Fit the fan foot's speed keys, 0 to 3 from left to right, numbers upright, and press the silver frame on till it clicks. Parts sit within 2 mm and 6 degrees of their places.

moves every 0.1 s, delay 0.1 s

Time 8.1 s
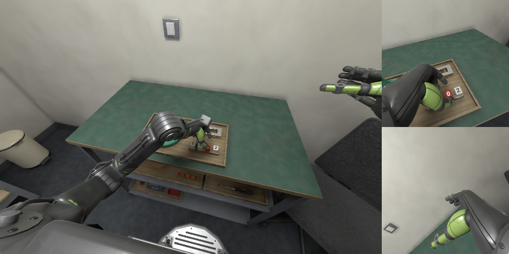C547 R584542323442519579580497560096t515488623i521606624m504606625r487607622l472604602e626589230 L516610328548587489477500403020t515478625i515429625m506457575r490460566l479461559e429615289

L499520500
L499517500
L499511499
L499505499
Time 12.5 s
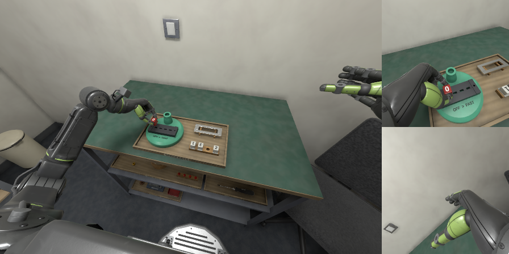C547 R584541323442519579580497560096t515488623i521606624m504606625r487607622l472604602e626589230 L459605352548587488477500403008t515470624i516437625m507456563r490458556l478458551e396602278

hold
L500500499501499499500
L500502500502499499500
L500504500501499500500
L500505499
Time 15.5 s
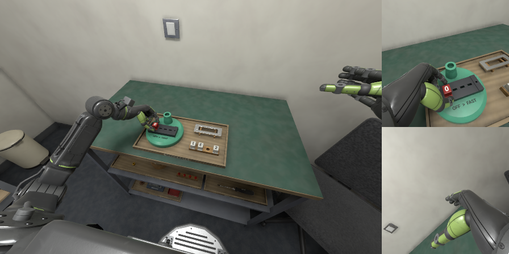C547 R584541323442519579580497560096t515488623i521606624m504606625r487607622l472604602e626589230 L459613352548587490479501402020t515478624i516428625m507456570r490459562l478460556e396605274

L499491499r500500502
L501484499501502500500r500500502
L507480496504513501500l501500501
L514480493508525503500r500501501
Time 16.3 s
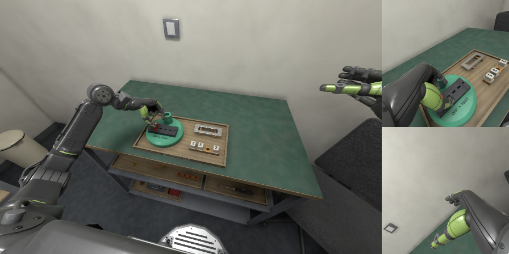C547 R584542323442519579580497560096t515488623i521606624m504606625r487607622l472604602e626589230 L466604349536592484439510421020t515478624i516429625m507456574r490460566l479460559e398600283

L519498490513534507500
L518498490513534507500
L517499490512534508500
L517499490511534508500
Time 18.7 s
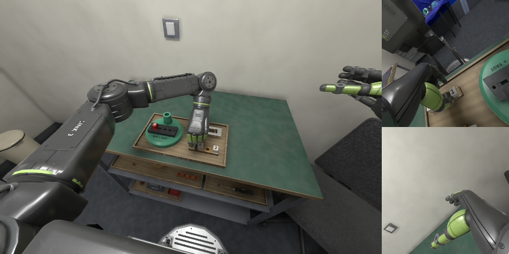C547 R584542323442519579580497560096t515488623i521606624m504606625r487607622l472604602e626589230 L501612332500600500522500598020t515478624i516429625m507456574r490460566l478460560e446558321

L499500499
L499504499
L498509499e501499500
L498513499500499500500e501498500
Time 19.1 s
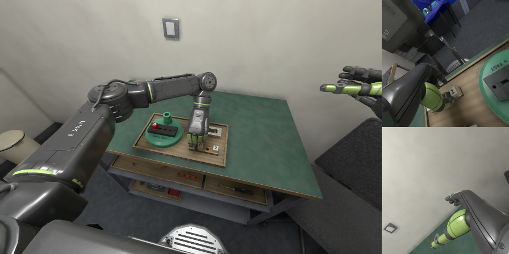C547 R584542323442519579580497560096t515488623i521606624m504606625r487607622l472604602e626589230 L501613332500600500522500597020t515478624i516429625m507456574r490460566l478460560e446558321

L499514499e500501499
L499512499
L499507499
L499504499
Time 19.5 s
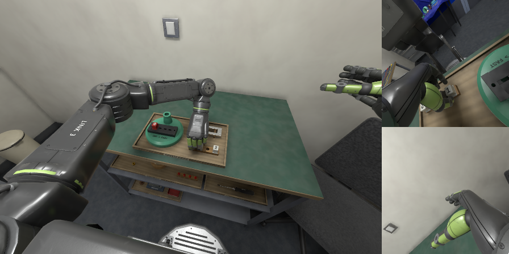C547 R584541323442519579580497560096t515488623i521606624m504606625r487607622l472604602e626588230 L501618331500600500521500598020t515478624i516429625m507456574r490460566l478460560e446558321

hold
hold
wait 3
L498499500
hold
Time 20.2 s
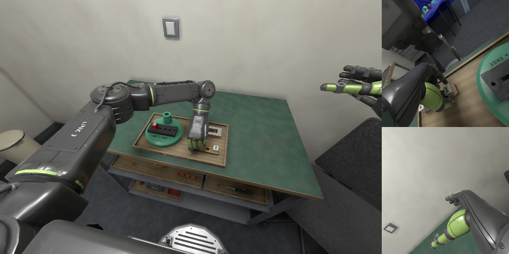C547 R584541323442519579580497560096t515488623i521606624m504606625r487607622l472604602e626588230 L501620331500600500522500598020t515478624i516429625m507456574r490460566l478460560e447559321

hold
L498499499
hold
Lt500496500i499505500
hold
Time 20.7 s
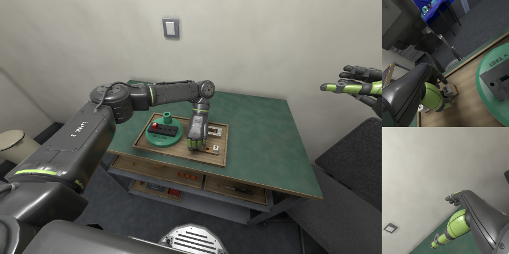C547 R584541323442519579580497560096t515488623i521606624m504606625r487607622l472604602e626588230 L501620332500600500521500598020t515478624i516429625m507456574r490460566l478460560e446559321

Lt500496500i500505500
Lt500496500i501506500
Li501506500
Lt500497500i500505500
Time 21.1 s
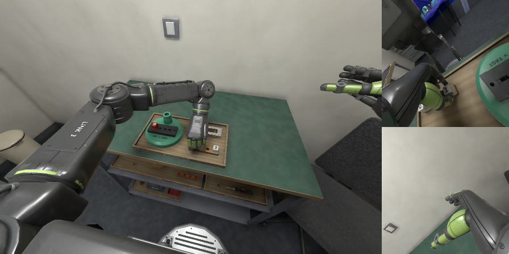C547 R584541323442519579580497560096t515488623i521606624m504606625r487607622l472604602e626588230 L501620332500600500521500598013t515473624i515435626m507456574r490460566l478460560e446559321

Lt500499500i500503499
Lt500492498i501508497m500500499r500500499l501500499
Lt501485496i502514495m500500497r500500497l501500497
Lt501483495i502516495
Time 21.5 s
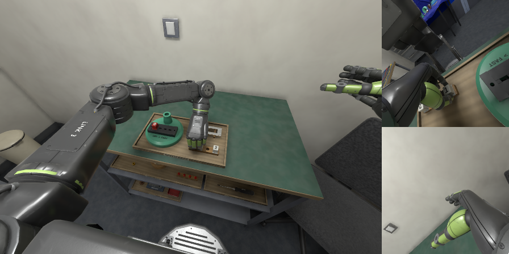C547 R584541323442519579580497560096t515488623i521606624m504606625r487607622l472604602e626588230 L501620332500600500521500598010t515473624i516438625m507456574r490460566l479460559e446559321

L499498499t502483495m500500497r500500497
L499491499i503516495m500500497r500500497l501500498
L499482499501499499500m500500497l500500498
L497473500502494499500i503516494m500500497r500500497l500500498
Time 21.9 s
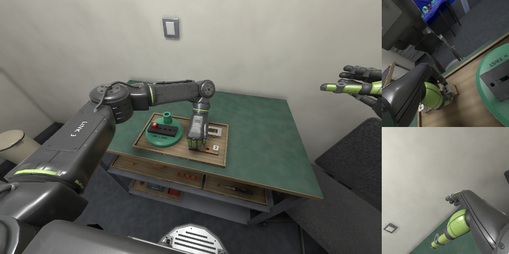C547 R584541323442519579580497560096t515488623i521606624m504606625r487607622l472604602e626588230 L501618331499600500522500598009t515471624i515439625m507456570r490460562l479460556e446558321

L495469501503487499500m500500497r500499497l500500498
L491472502505477498500e471484498
L488477504507467496500m500500497r500499497l500499498e458486495
L486483505507463494500e451491491
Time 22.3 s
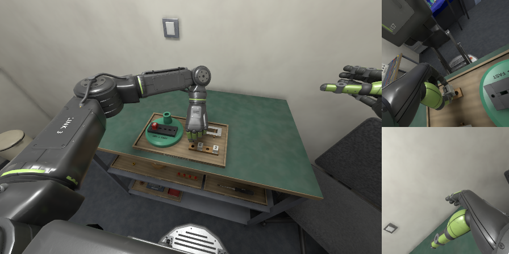C547 R584542323442519579580497560096t515488623i521606624m504606625r487607622l472604602e626589230 L499607332501600505502495600009t515471624i516439625m507456566r490459559l479460554e438553320

L485488505507462493500e451495488
L485491505505462493500m500499498r500499499l500499498e452495484
L485494506504463492500
L485497506503463491500
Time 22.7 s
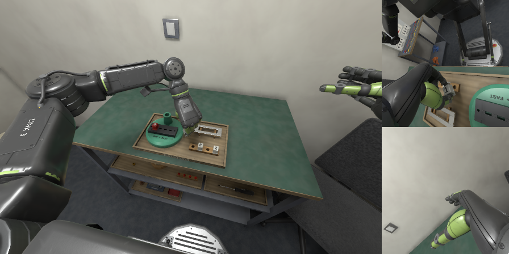C547 R584541323442519579580497560096t515488623i521606624m504606625r487607622l472604602e626589229 L494602335503598517448487585009t515471624i516439625m507456564r490459557l478459552e418549315

L485497506503463491500r500499499
L485499506501463491500
L486499506500463491500e467498476
L486499507499463491500
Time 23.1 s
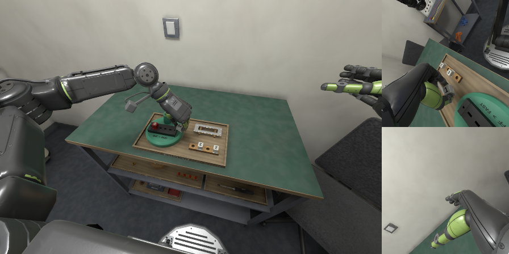C547 R584541323442519579580497560096t515488623i521606624m504606625r487607622l472604602e627588230 L488601338504597523411493544009t515471624i516439625m507455563r490458556l478459551e400550305

L487499507498463491500
L486500506496463491500
L486499506495464491500
L486499507494463493500
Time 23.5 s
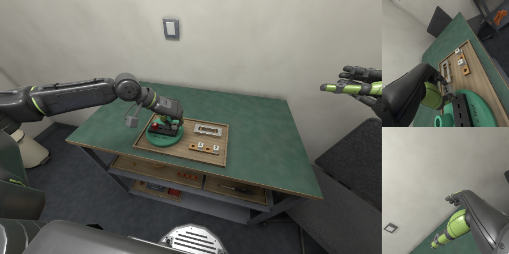C547 R584541323442519579580497560096t515488623i521606624m504606625r487607622l472604602e626589230 L482601342504597523401506491009t515471624i516439625m507455563r490457556l478459551e390550296

L486498508493463494500
L486498509492462495500
L485499509492462496500
L484500509491462497500e505497505
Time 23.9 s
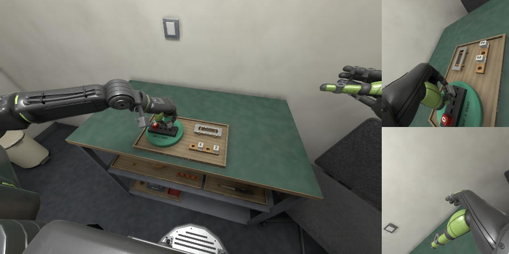C547 R584541323442519579580497560096t515488623i521606624m504606625r487607622l472604602e626589230 L476601345503599515421511440009t515471624i516439625m507455563r490457556l478459551e386550292

L482501510491462498500e506496507
L481504511492465499500e509498509
L482507510493471500500e508498508
L487509507496483501500e506501506
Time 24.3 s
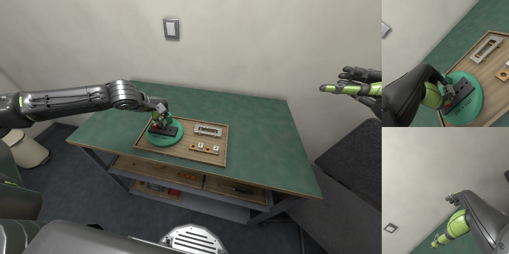C547 R584542323442519579580497560096t515488623i521606624m504606625r487607622l472604602e626589230 L469602349501600504464504407009t515471624i516439625m507455563r490457556l478459551e388550294

L494509502499494501500e503503503
L498506499
hold
hold
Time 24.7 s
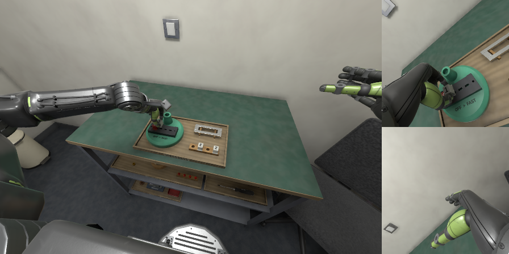C547 R584542323442519579580497560096t515488623i521606624m504606625r487607622l472604602e626589229 L465606351500600500479500402009t515471624i516439625m507455563r490457556l478459551e389550295

hold
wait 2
L501499500
hold
hold
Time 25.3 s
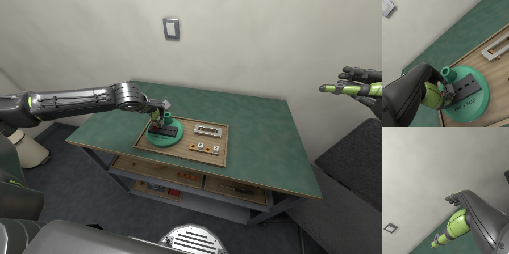C547 R584542323442519579580497560096t515488623i521606624m504606625r487607622l472604602e626589230 L465606351500600500478500402009t515471624i516439625m507455563r490457556l478459551e389550295

hold
L498500500500498500500
L497502501500497500500
L498503501t503483495i502515495
L499504500
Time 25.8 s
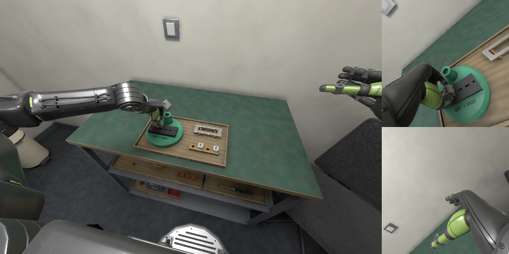C547 R584542323442519579580497560096t515488623i521606624m504606625r487607622l472604602e626589230 L465607351500600500480500402009t515471624i516439625m507455563r490457556l478459551e390551296

L499504499
L499504499
L500503499
L500503499
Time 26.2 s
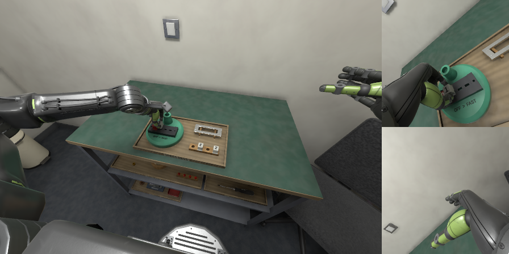C547 R584542323442519579580497560096t515488623i521606624m504606625r487607622l472604602e626589230 L465609351499600500481500402009t516471624i516439625m507455563r490457556l478459551e390552296

L500502499
L499502499
L499504499
L499506499
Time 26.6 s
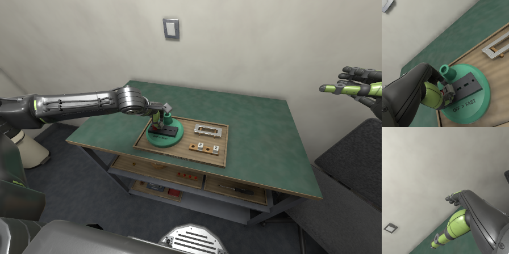C547 R584542323442519579580497560096t515488623i521606624m504606625r487607622l472604602e626589230 L465610351500600500481500402009t516471624i516439625m507455563r490457556l478459551e390552296

L500508499
L500510499
hold
hold
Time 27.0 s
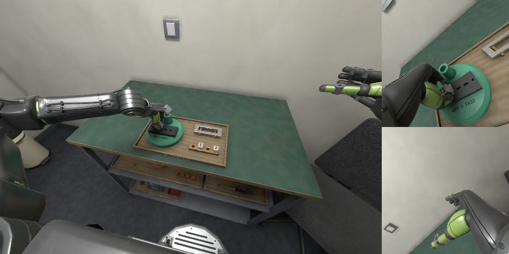C547 R584542323442519579580497560096t515488623i521606624m504606625r487607622l472604602e626589230 L465612352500600501481501402009t516471624i516439625m507455563r490457556l478459551e390553296

hold
L500501499
L500498499
L500496499
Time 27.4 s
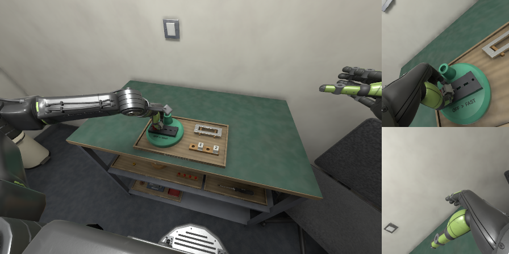C547 R584542323442519579580497560096t515488623i521606624m504606625r487607622l472604602e626589230 L465611352500600500481500402009t516471624i516439625m507455563r490457556l478459551e390553296

L500494498
L500494498
hold
hold
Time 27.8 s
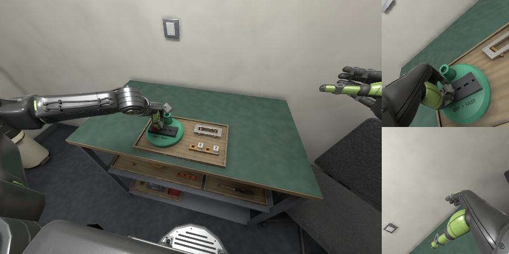C547 R584542323442519579580497560096t515488623i521606624m504606625r487607622l472604602e626589230 L465610351499600500481500402009t517471624i516439625m507455563r490457556l478459551e390552296

Lt500483495
L500499500500500501500
L500496499502501505500
L501494498504503509500
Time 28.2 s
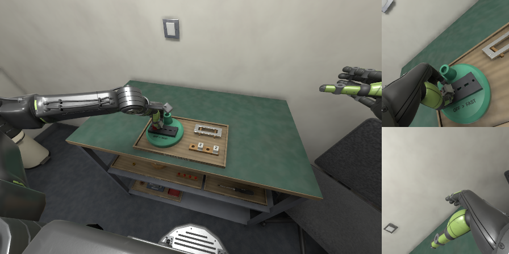C547 R584542323442519579580497560096t515488623i521606624m504606625r487607622l472604602e626589230 L465610351498600500481500402009t515471624i516439625m507455563r490457556l478459551e390552296

L502493498505504512500
L503494498505504512500
L503496498505503511500
L503499497504503509500e512493509
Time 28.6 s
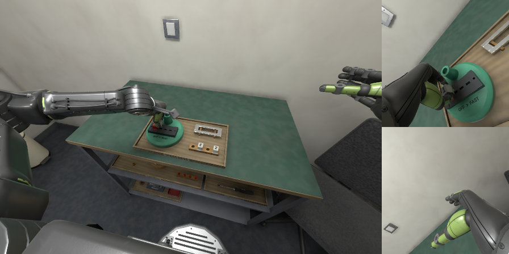C547 R584542323442519579580497560096t515488623i521606624m504606625r487607622l472604602e626589230 L465607351482598508475503403009t515471624i516439625m507455563r490457556l478459551e394550300

L502500497502502506500
hold
hold
hold
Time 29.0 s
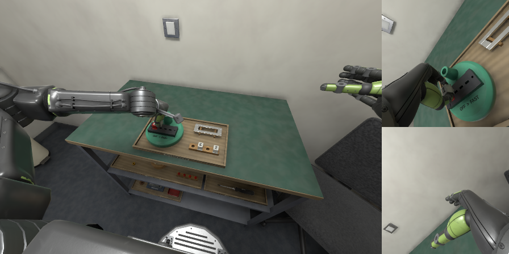C547 R584541323442519579580497560096t515488623i521606624m504606625r487607622l472604602e626588230 L465607351475596511473504404009t515471624i516439625m507455563r490457556l478459551e397548302

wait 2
L498500500501498498500
L497501500502497497500
L498503499502498498500
L499505499
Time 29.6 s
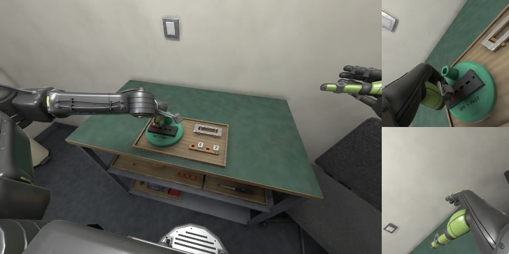C547 R584541323442519579580497560096t515488623i521606624m504606625r487607622l472604602e626588230 L465607351477597512475506403009t515471624i516439625m507455563r490457556l478459551e396548302

L499505499
L500504499
L500503499
L499503499
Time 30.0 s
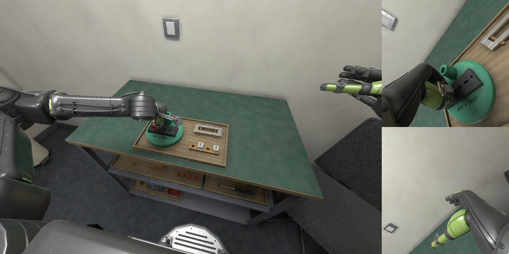C547 R584541323442519579580497560096t515488623i521606624m504606625r487607622l472604602e626588230 L465610351477597512476506403009t515471624i516439625m507455563r490457556l478459551e396550302

L499503499
L499503499
L500503499
L500504499
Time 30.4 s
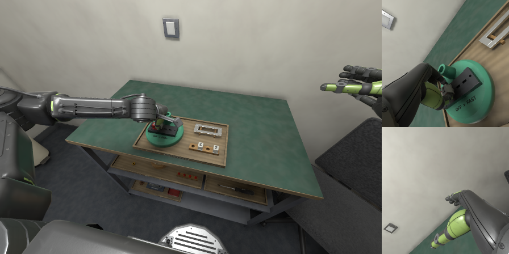C547 R584541323442519579580497560096t515488623i521606624m504606625r487607622l472604602e626588230 L465611351477597512476506403009t515471624i516439625m507455563r490457556l478459551e396550302

L500505500
L499504500
L499502499
hold
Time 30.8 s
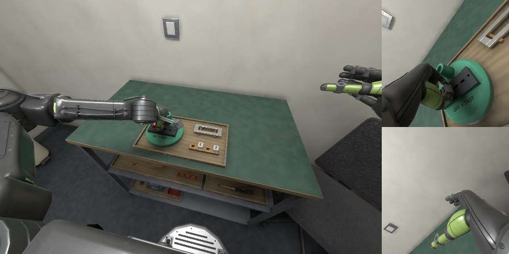C547 R584541323442519579580497560096t515488623i521606624m504606625r487607622l472604602e626588230 L465613351477597512475506403009t515471624i516439625m507455563r490457556l478459551e396551302

hold
Lt501492498i501508498
Lt501500500i500501500
Lt500502500i500498500
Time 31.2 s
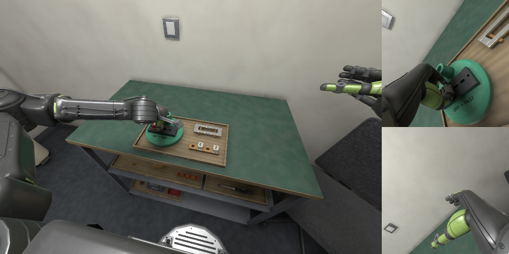C547 R584541323442519579580497560096t515488623i521606624m504606625r487607622l472604602e626588230 L465613351477597512476506403009t515471624i516438626m507455563r490457556l478459551e396552302

Lt500504500i500496500
Lt500508500i500491499m500500502r500501502l500501501
Lt501509501m500503504r500502506l501502505
Lt501509501m500502507r500501505l500501504
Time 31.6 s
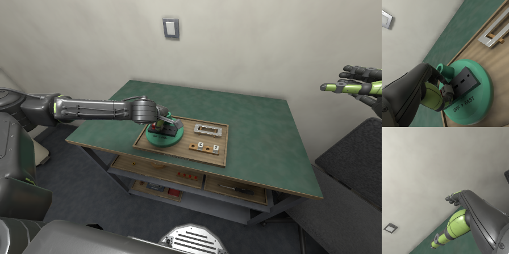C547 R584541323442519579580497560096t515488623i521606624m504606625r487607622l472604602e626588230 L465613351477597512476507403016t514474623i516432625m507455564r490458557l478459551e396552302

Lt501509501i499499500m499501508r500501503l501502504
Lt501509501r500500502l500501504
Lt502508501m499499504r500500502l501501504
L499496499t501500500m500500502r500500502l500499503
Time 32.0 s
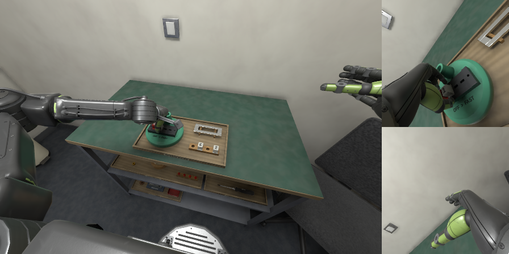C547 R584541323442519579580497560096t515488623i521606624m504606625r487607622l472604602e626588230 L465613351477597512476506403025t515483624i515428625m506457572r490459562l478461557e396552302

L499487499t500496500m500500502r500500502l501500502
L506480496500500498500t499494500r500500502l500500501
L517478492498500495500r500500502
L529481487497500491500r500500502
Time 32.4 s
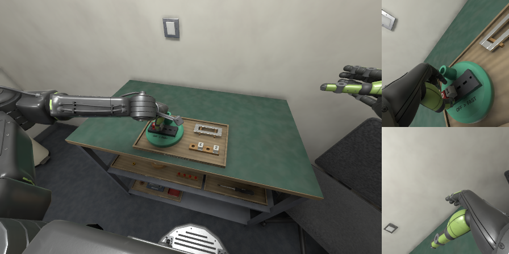C547 R584541323442519579580497560096t515488623i521606624m504606625r487607622l472604602e627588230 L467608350479597512476506403022t515480624i515428625m506457574r490459564l479461559e396550302

L539489482495500487500t500499500e515496511
L543496480494500484500
L543499481494500482500
L540500481494500482500
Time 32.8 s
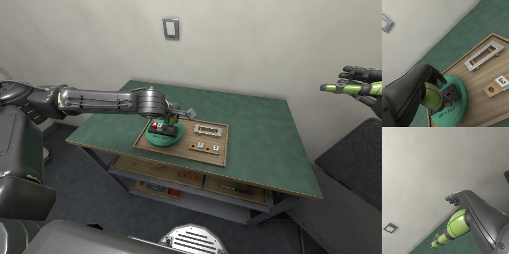C547 R584541323442519579580497560096t515488623i521606624m504606625r487607622l472604602e626589230 L484605343499600504477504403020t515478624i515428625m506457574r490459566l478461560e402549306

L539499482495500482500
L539499482495500482500e511510507
L540500481494501482500
L540502481494501483500
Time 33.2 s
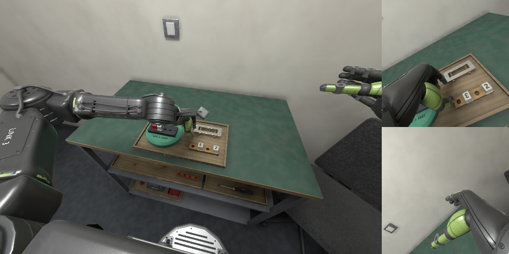C547 R584542323442519579580497560096t515488623i521606624m504606625r487607622l472604602e626589230 L503605335525597497478502403020t515478624i515428625m506457574r490459566l479461560e407554310

L540504482495500485500
L535507485496500488500
L527511488497500491500
L516513492498500494500e510515502
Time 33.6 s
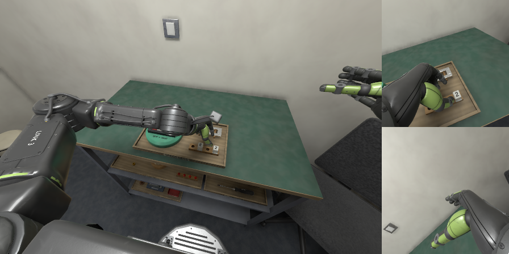C547 R584542323442519579580497560096t515488623i521606624m504606625r487607622l472604602e626589230 L520607329544589490477500403020t515478624i515428625m506457574r490459566l479461560e415562314

L507513495499500496500e504510500
L501509498
hold
hold
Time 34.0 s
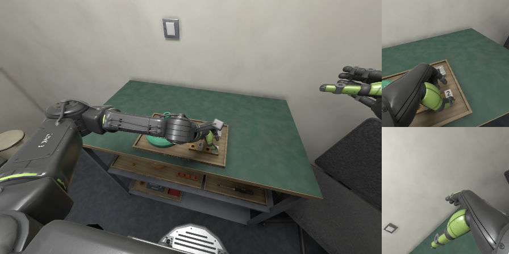C547 R584542323442519579580497560096t515488623i521606624m504606625r487607622l472604602e626589230 L524612327548587488477500403020t515478624i515428625m506457574r490459566l479461560e418567314

hold
L499499499
hold
hold
L498499500
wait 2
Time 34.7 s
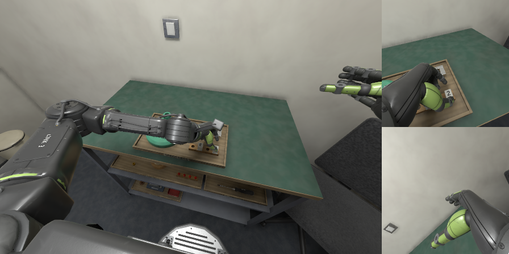C547 R584542323442519579580497560096t515488623i521606624m504606625r487607622l472604602e626589230 L523612327548587489477500403020t515478624i515428625m506457574r490459566l479461560e418567314

L499499499
L499500499
L499504499
L500510500
L500515500
L500516500
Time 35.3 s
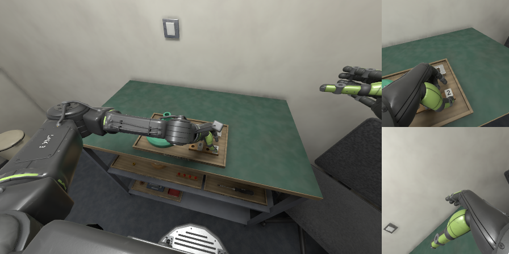C547 R584542323442519579580497560096t515488623i521606624m504606625r487607622l472604602e626589230 L524614327548587489477500403020t515478624i515428625m506457574r490459566l479461560e418569314

L499513500501499499500
L499509499
L498504499
hold
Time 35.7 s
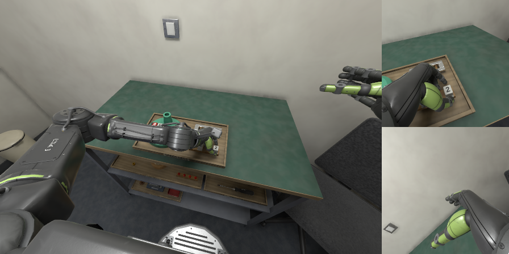C547 R584542323442519579580497560096t515488623i521606624m504606625r487607622l472604602e626589230 L524620327549587489478500402020t515478624i515428625m506457574r490459566l479461560e418573313

hold
hold
Lt500495500i500504500
hold
Lt500495500i500505500
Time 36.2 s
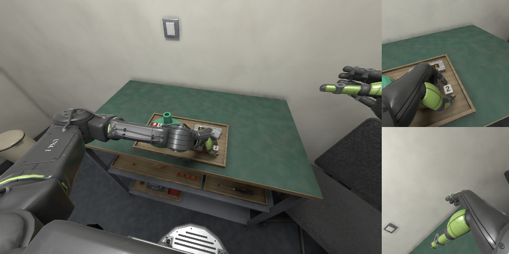C547 R584542323442519579580497560096t515488623i521606624m504606625r487607622l472604602e626589230 L524621327549587490478500402017t515476625i515430625m506457574r490459566l479461560e418573313

Lt500495500i500505500
Lt500495500i500505500
Lt500495500i500505500
Lt500498500i500503500
